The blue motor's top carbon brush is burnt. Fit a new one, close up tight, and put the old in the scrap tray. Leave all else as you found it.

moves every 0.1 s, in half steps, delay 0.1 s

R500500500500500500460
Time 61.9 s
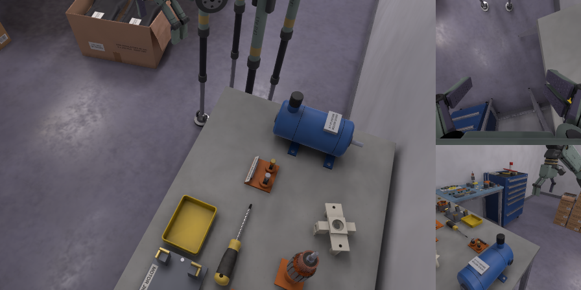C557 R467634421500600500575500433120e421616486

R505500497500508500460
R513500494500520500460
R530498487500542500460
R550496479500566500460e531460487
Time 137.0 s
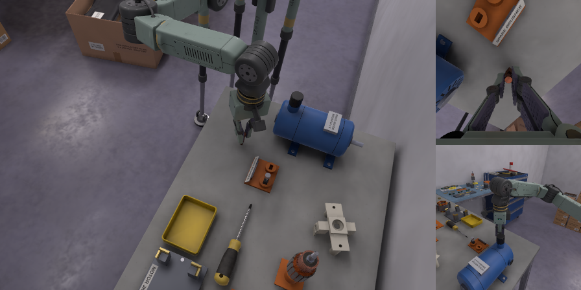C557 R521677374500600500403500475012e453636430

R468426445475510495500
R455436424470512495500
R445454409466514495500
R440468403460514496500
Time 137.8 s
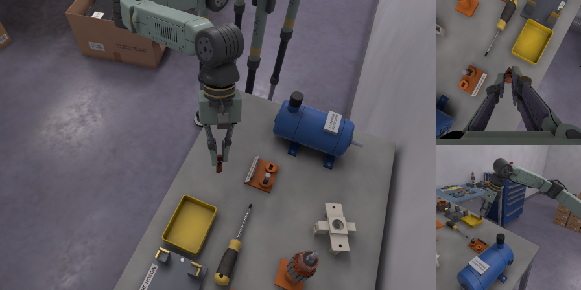C557 R502659342503590457400500493012e447632436

R446532411466512499500
R453538425471510501500
R468536445480508501500
R479530463487504500500
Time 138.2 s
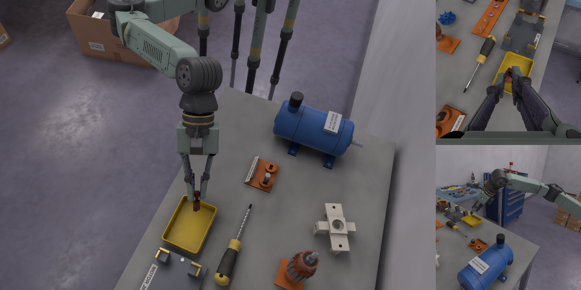C557 R491665323499577437400500502012e444638436

R490520480
R494514492
R498506496498502501500
hold
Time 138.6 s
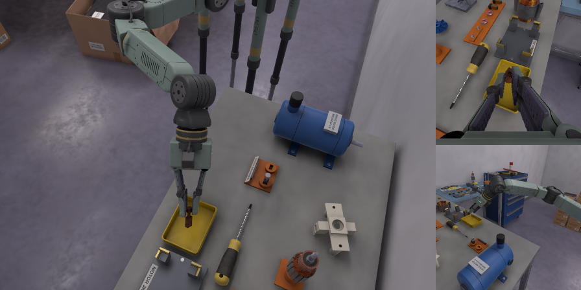C557 R488669318497574432400500504012e443642435

hold
hold
R499510503
R500524504
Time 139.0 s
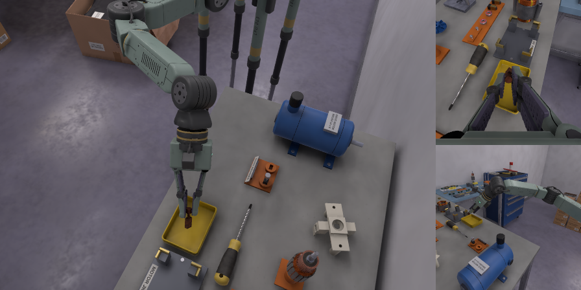C557 R488669318497573432400500505012e443642435

R501540502
R503548501
R501544502
R500534500
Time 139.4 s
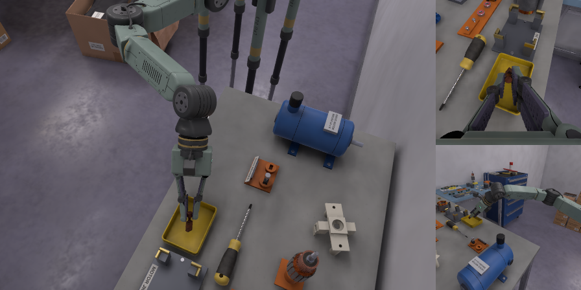C557 R488678319496573432400500505012e442645435

R500520500
R500512500
hold
hold
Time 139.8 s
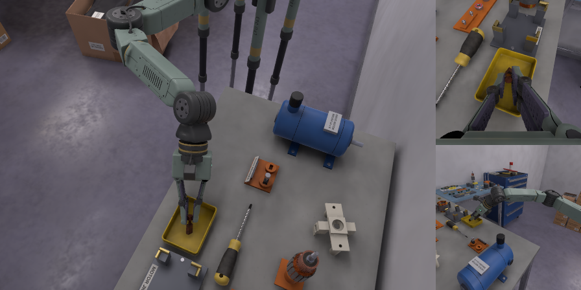C557 R488682319497573432400500505012e441648436

R500500500500500500516
hold
hold
hold
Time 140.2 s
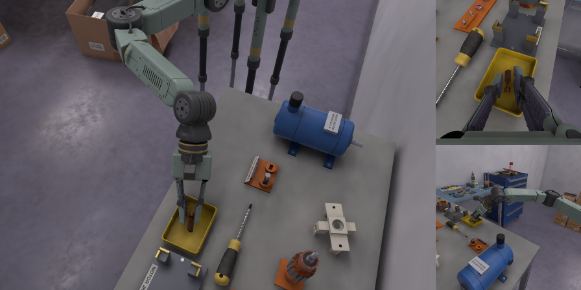C557 R488682319497573432400500505023e441648436

hold
hold
R500498500
R500486500502500499500
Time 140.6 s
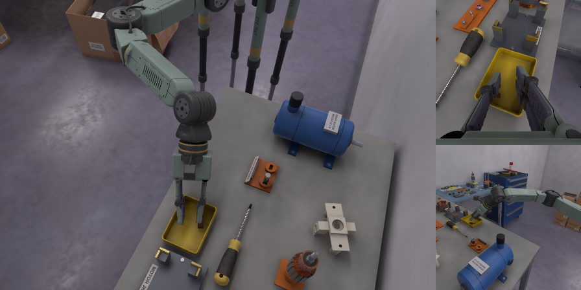C557 R488682319497573432400500505028e441648436

R499466503
R500438509507500501500
R502414517513500500500
R504402531517500498500
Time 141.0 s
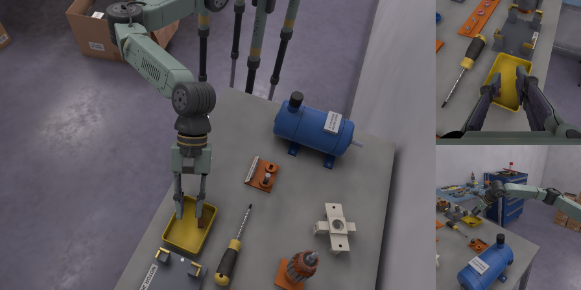C557 R488673320497575434400500505028e442644436

R503406550520500499500
R503422568520500499500
R505446578518500500500
R503472572513500500500
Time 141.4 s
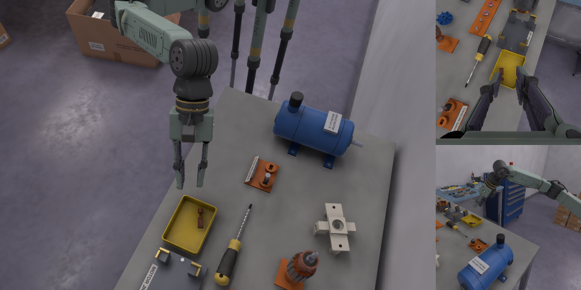C557 R488655331497583445400500505028e445633437

R502490553509500500500
R500498531506500499500
R502500517
hold
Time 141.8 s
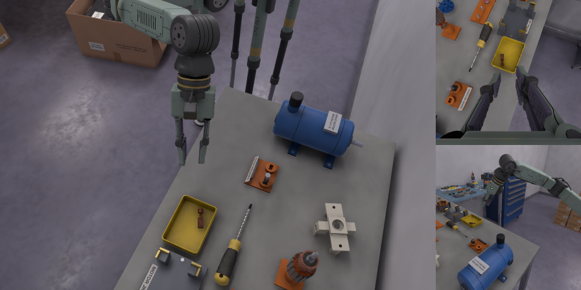C557 R489652341498586449400500504028e441629442

hold
hold
R500502500
hold
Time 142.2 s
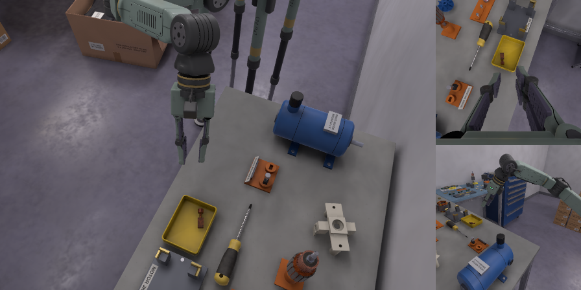C557 R489652342498586450400500505028e441629442

hold
hold
hold
hold
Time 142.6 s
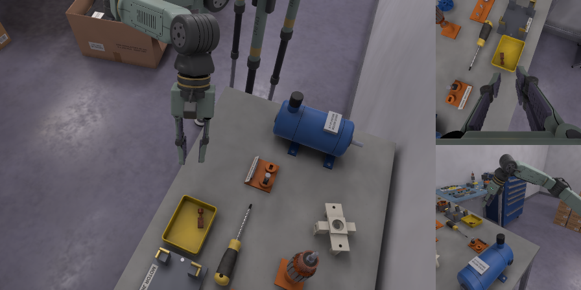C557 R489652342498586450400500505028e441629442

done
